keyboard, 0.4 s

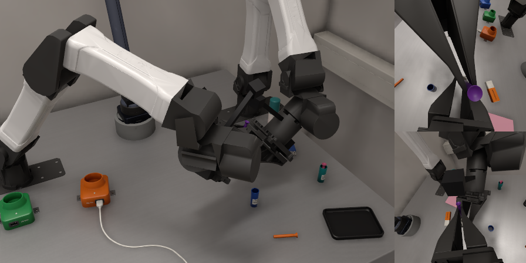R 85 491 688, 37 55 75, 81 19 -55, 5. L 70 563 686, -69 64 -35, -45 0 89, 15. Camera 1495, 0 58 81, 100 1 0

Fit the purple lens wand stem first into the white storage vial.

R> d2 f7 s1 k1 x3 L> x2
